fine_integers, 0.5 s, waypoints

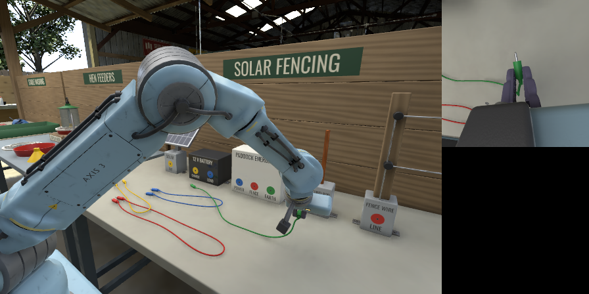R 588 -347 91, 52 10 -85, 17 -98 -1, 11. Base. Camera 12 -487 427, 79 55 -25, 57 -82 0
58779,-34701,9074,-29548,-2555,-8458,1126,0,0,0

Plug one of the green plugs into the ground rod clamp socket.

69650,-34839,5679,-30173,-79,-8577,38,-2,44,0
